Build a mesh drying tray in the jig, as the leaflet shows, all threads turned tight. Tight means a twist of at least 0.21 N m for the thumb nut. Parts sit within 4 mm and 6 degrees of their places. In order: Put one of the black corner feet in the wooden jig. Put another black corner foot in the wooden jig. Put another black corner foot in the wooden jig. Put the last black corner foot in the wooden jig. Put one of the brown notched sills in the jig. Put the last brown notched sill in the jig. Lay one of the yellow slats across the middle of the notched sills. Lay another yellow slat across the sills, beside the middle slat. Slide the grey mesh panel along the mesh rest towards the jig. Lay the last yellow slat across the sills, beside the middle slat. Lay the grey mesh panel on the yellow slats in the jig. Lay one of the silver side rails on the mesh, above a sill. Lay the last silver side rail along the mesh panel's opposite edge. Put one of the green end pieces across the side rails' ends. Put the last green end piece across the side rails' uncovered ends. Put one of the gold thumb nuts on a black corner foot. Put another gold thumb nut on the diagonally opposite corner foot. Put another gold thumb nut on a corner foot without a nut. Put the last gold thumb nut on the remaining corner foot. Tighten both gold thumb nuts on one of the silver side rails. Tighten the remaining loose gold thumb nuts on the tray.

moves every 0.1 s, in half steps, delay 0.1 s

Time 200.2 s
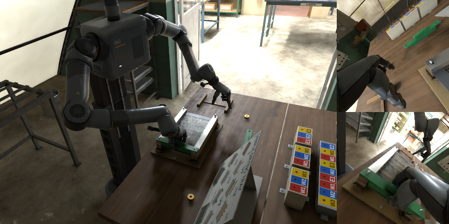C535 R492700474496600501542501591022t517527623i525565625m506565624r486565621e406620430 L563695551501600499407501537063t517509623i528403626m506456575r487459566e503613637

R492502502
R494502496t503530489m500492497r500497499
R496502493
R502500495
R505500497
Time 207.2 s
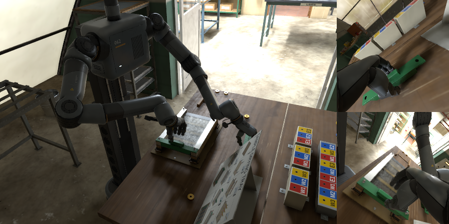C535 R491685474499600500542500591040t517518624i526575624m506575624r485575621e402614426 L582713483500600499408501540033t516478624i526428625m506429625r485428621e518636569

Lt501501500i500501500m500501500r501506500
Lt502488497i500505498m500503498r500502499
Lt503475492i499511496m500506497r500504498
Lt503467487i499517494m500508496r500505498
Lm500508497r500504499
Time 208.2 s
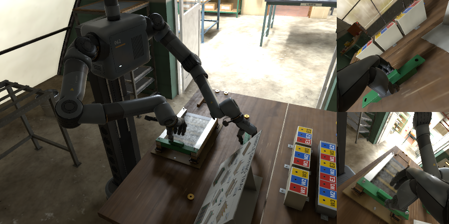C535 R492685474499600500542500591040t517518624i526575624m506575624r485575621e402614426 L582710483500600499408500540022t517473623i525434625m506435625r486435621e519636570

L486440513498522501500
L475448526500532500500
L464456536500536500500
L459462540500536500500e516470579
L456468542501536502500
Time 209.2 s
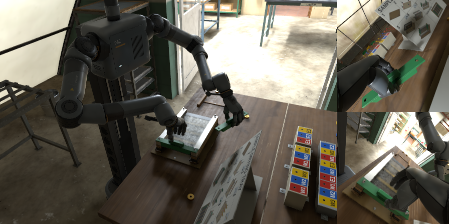C535 R492685474499600500542500591040t517518624i526575624m506575624r485575621e402614426 L564689501501600499447502585022t517473623i525434625m506435625r486435621e525622605

L451484546501538502500
L453486545501536502500
L454488547501536502500
L452488548499536503500
L452490548498536501500e504428527
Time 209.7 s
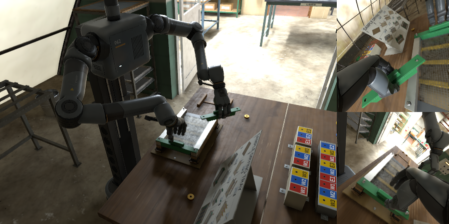C535 R492685474499600500542500591040t517518624i526575624m506575624r485575621e402614426 L551685514501600499479501598022t517473623i525434625m506435625r486435621e526607619

L451492546500536500500e503432521
L451492546501536502500
L451494546501538502500
L452498548500538500500
L452502548500536500500
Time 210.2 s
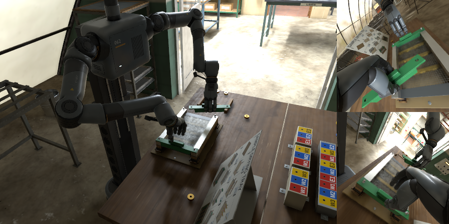C535 R492685474499600500542500591040t517518624i526575624m506575624r485575621e402614426 L538683525501600499510501599022t517473623i525434625m506435625r486435621e526589625

L453508545501536502500
L455516544501536502500
L468528531501530502500
L482538518501520502500
L492536506500510500500
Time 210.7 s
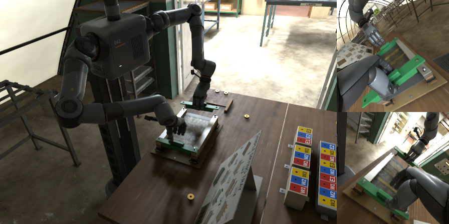C535 R491685474499600500542500591040t517518624i526575624m506575624r485575621e402614426 L526688537500600499543501590022t517473623i525434625m506435625r486435621e525583627

L497528504
L500516500t503470489i499518494r500504499
L500504500
hold
hold
hold
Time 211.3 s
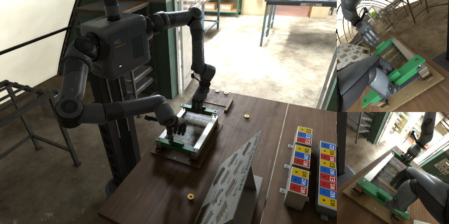C535 R491685474499600500542500591040t517518624i526575624m506575624r485575621e402614426 L526693538500600499545501589022t517473623i525434625m506435625r486435621e525588626

L502502499501502502500
L501506497501506502500
L503508496499508503500
L499508498499506503500
L496506500
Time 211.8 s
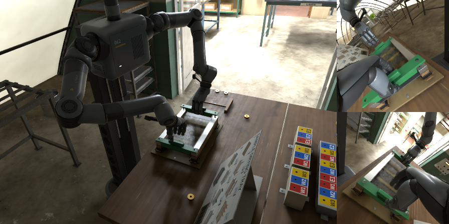C535 R492685474499600500542500591040t517518624i526575624m506575624r485575621e402614426 L526694538499600499549502587022t517473623i525434625m506435625r486435621e526590625

L497504499
L501504497
L503502496
L504502500
L504502503
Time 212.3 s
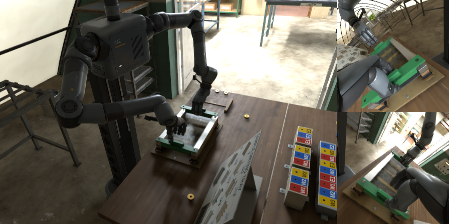C535 R491685474499600500542500591040t517518624i526575624m506575624r485575621e402614426 L526695537498600499550502587022t517473623i525434625m506435625r486435621e526591624

L501504506
L499504503
L497508499
L497508499
L496508500
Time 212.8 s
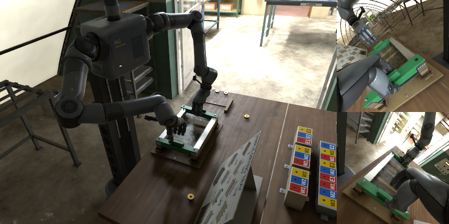C535 R491685474499600500542500591040t517518624i526575624m506575624r485575621e402614426 L526697538498600499550502587022t516473623i525434625m506435625r486435621e526592624

L497508499
L500500500
hold
hold
hold
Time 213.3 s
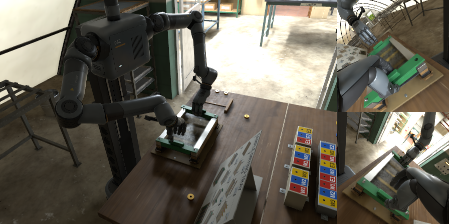C535 R492685474499600500542500591040t517518624i526575624m506575624r485575621e402614426 L526697538498600499550502587022t516473623i525435625m506435625r486435621e526592624

hold
hold
L500488500
L500478500
L500474500
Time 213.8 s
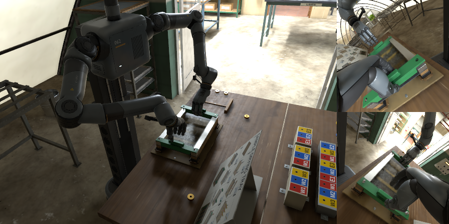C535 R492685474499600500542500591040t517518624i526575624m506575624r485575621e402614426 L526696537498600499550502587022t516473623i525434625m506435625r486435621e526592624

L500474500
L500484500
hold
hold
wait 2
L498502501
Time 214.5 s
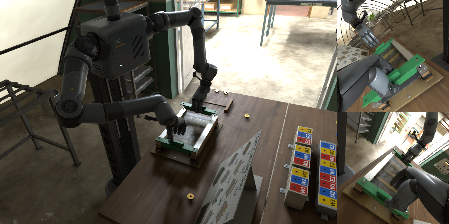C535 R492685474499600500542500591040t517518624i526575624m506575624r485575621e402614426 L526692538498600499550502587022t516473623i525434625m506435625r486435621e526588625

L498506501499498498500
L498510501498498496500
L498510501497498495500t502471489i499517494m500509497
L498510501
L496508502
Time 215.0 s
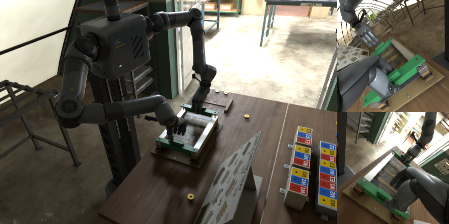C535 R492685474499600500542500591040t517518624i526575624m506575624r485575621e402614426 L526694538501600498549501587022t516473623i525434625m506435625r486435621e526589625

L495508503499500498500
L497506499
L500502496
L506502495
L508502498
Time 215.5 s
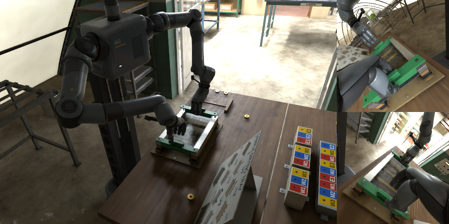C535 R491685474499600500542500591040t517518624i526575624m506575624r485575621e402614426 L525695538502600497548501588022t516473623i525435625m506434625r486435621e526590625

L504502505
L499502507
L498504505
L496508502
L496510500
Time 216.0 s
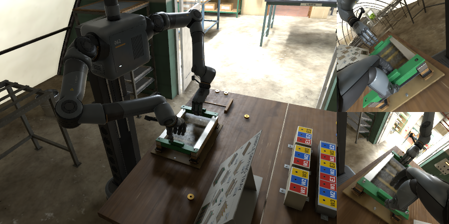C535 R491685474499600500542500591040t517518624i526575624m506575624r485575621e402614426 L526696538502600497548501587022t516473623i525434625m506434625r486435621e526591625

L494508501
L496504500
L499502494
L502502495t504470489
L505500497
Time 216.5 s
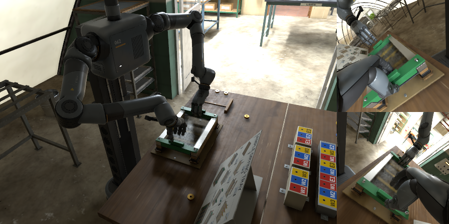C535 R492685474499600500542500591040t517518624i526575624m506575624r485575621e402614426 L525698538502600497548501588022t516473623i525434625m506434625r486435621e526593625

L505500502
L504500507
L497502508
L492502502
L492502497
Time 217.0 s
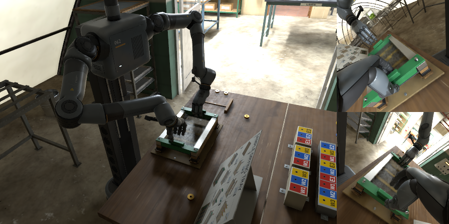C535 R492685474499600500542500591040t517518624i526575624m506575624r485575621e402614426 L526699538502600497548501587022t516473623i525434625m506434625r486435621e526593625

L496502493
L499504494
L500504500
L501508502
L501512502
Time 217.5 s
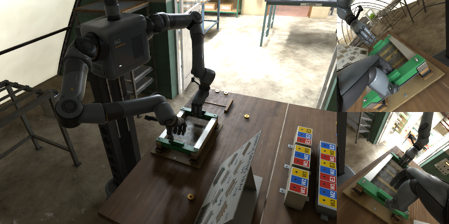C535 R491685474499600500542500591040t517518624i526575624m506575624r485575621e402614426 L525699538502600497548501588022t516473623i525435625m506435625r486435621e526593625

L500500500
hold
hold
L500500500
hold
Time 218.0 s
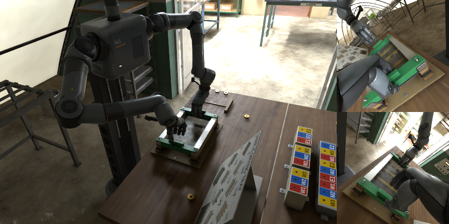C535 R492685474499600500542500591040t517518624i526575624m506575624r485575621e402614426 L526699538502600497548501587022t516473623i525435625m506435625r486435621e526593625

hold
hold
L499498503502500499500
L497500504
L499500498502500499500
L500500496
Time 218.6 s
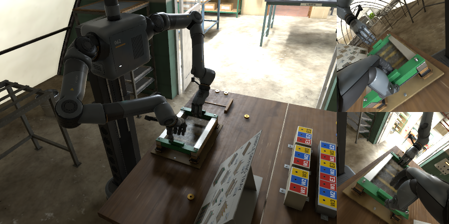C535 R492685474499600500542500591040t517518624i526575624m506575624r485575621e402614426 L526699538502600498548501588022t516473623i525435625m506435625r486435621e526593625

L505500496
L509500500
L505500506
L502502508
L495502504
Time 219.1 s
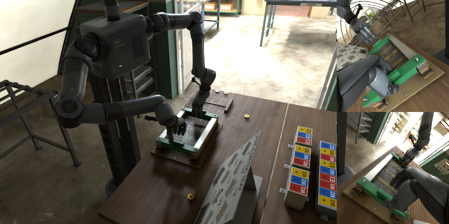C535 R491685474499600500542500591040t517518624i526575624m506575624r485575621e402614426 L526699538502600499548500588022t516473623i525434625m506434625r486435621e526593624

L492502502
L495502498
L497502495
L505500496
L509500500
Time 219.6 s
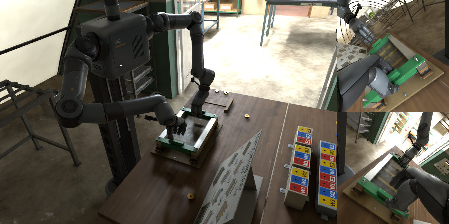C535 R492685474499600500542500591040t517518624i526575624m506575624r485575621e402614426 L526700537502600499548500588022t516473623i525434625m506435625r486435621e526594624

L504500505
L502502508
L498504505
L498506501
L498508501
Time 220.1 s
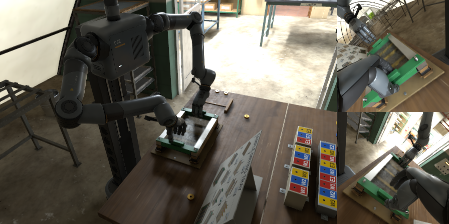C535 R491685474499600500542500591040t517518624i526575624m506575624r485575621e402614426 L526700538503600498548500587022t516473623i525434625m506434625r486435621e526594624

L498506501
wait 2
Lt501484495i500509497m500505498r500502499
Lt500499500i500500501m500501500r500500501
L499504503t500501500i500499500m500499500r500499500
L499502503t500501500i500498500m500498500r500498500
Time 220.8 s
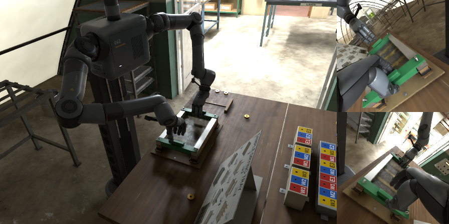C535 R491685474499600500542500591040t517518624i526575624m506575624r485575621e402614426 L526700537503600498548500588023t516474623i525434625m506435625r486435621e526594624

L499500503t500501500i500498500m500497500r500497499
L499498503t500502500i500497500m500497500r500497500
L500492500t500507500i501492500m500492500r499492500
L500486500
L499478498t501504500i500496500
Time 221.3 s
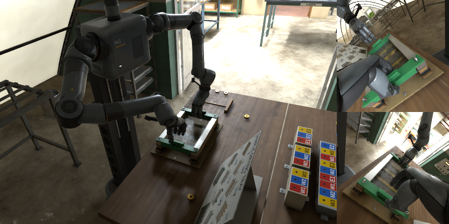C535 R492685474499600500542500591040t517518624i526575624m506575624r485575621e402614426 L526700538503600499548500588029t516477624i526430625m506431625r485431621e526593624

L499474498
L500476500
L498484501
L500492500
hold
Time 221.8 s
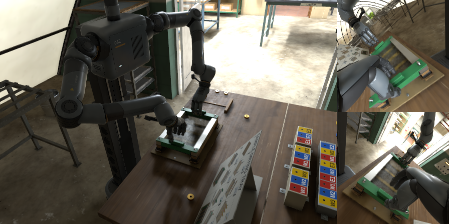C535 R491685474499600500542500591040t517518624i526575624m506575624r485575621e402614426 L526694538503600499548500588040t517482624i526425625m506424625r485425621e525589626

hold
hold
Lt500501500i500498500
Lt500507501i501491501m500495500r500505498
Lt500518501i502482501m500485501r501519487
Lt500525500i502474499m500475501r502534465
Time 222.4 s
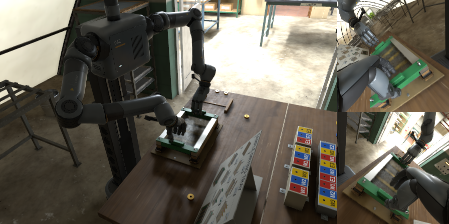C535 R491685474499600500542500591040t517518624i526575624m506575624r485575621e402614426 L526693538503600499548500588049t517486624i527419626m506422625r485428620e525589626

Lt500524497i502481498m500475499r502529456
Li501489498m500483498r501514465
Li501495498r500503482
Lr500501493
Lr500499495
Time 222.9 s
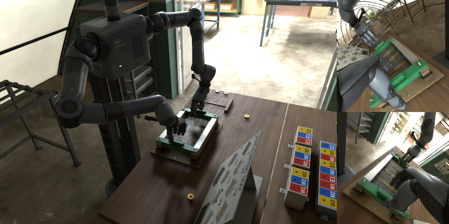C535 R491685474499600500542500591040t517518624i526575624m506575624r485575621e402614426 L526693538503600499548500588096t517512622i529395624m506393625r487461571e525589626

Li500499500
hold
hold
hold
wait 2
L500490500t500491502i500502501m500503500
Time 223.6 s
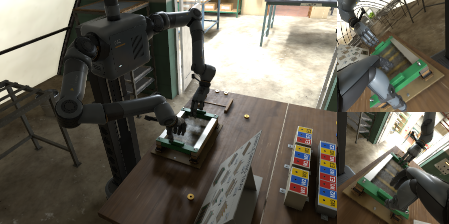C535 R491685474499600500542500591040t517518624i526575624m506575624r485575621e402614426 L526693538503600499548500588096t517513622i529394623m506393624r487460567e525589626

L498480501t500485502i499507501m500508500
L498466501t500483501i499511501m500512500
L499458498t500487500i499512500m500512500
L499464498t500488500i499512500m500512500
L500474500t500490500i499512500m500512500
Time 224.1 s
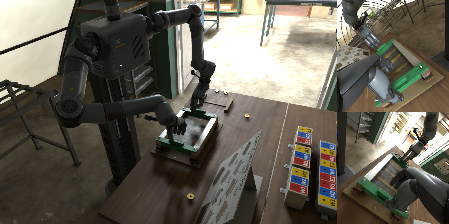C535 R491685474499600500542500591040t517518624i526575624m506575624r485575621e402614426 L526687538503600499548500588074t517495623i528405625m506405624r487460567e524584627

Lt500489500i499513500m500512500
Lt500493500i499512500m500512500
L500500500t500495500i500501500m500501500r500500499
Lt501485498i500504500m500504499r500500497
Lt500499500m500503500r500500499
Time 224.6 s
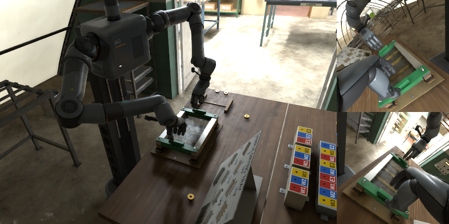C535 R492685474499600500542500591040t517518624i526575624m506575624r485575621e402614426 L526683538503600499548500588044t517482623i526422625m506421625r487460567e524582627

L501500497t500494499i499508499m500507499r500500499
L503500492t499507501i500501500m500502501r500500502
L504498485497502499500
Re500500500 L506498475495504498500r500500501e503524496
L510498466495504498500e500538500
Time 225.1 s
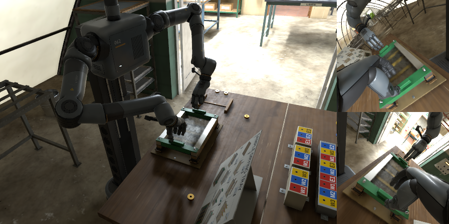C535 R491685474499600500542500591040t517518624i526575624m506575624r485575621e402614426 L526683536503600498549500587038t517480623i526425625m506425625r487460567e525583627

L512496461494504496500e498550496
L519492457491502495500e495552498
L525490456489500496500e489558501
L536488460489496496500e483566502
L547486468489490496500e473572504
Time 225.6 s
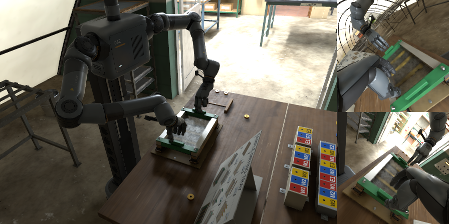C535 R491685474499600500542500591040t517518624i526575624m506575624r485575621e402614426 L531682525506599491551505586041t516482624i526425625m506424625r487460567e524596626

L556486483489484496500e463572507
L566488503490478498500e453572510
L575492526493474499500e444572512
L579500552496468500500e436568514
L579510579499464503500e427560516
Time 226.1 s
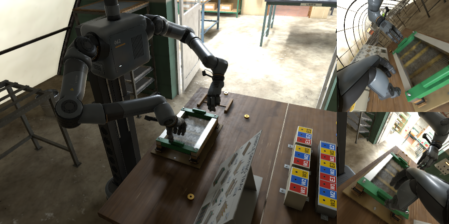C535 R491685474499600500542500591040t517518624i526575624m506575624r485575621e402614426 L548678523510598483537512592041t516482624i526425625m506424625r487460567e513616628

L574518604503460505500e423552516
L562524626505458506500e421544516
L546530640508458507500e420536515
L529534646509462509500e426526512
L513534645509464509500e431520509
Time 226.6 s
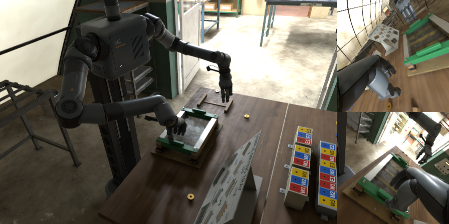C535 R492685474499600500542500591040t517518624i526575624m506575624r485575621e402614426 L566684553509599489499511599041t516482624i526425625m506424625r487460567e492630633

L502530635509468509500e437514509
L493524617509472509500e449508505
L488518593508478507500e460504504
L490514565507484505500e472504502
L493508535504492505500e485502501
